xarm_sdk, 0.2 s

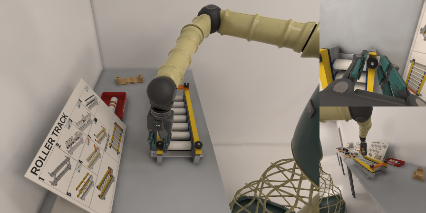R 626 132 105, 1 0 -100, 99 16 1, 37. Base. Camera 466 578 665, 26 -73 -63, -93 -36 2
arm.set_servo_cartesian([626.3, 131.5, 105.4, 179.4, 0.2, 98.9])
arm.set_gripper_position(282)
base.move(0.0, 0.0, 0.0)

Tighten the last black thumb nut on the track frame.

arm.set_servo_cartesian([625.9, 132.1, 104.2, 179.4, 0.2, 124.4])
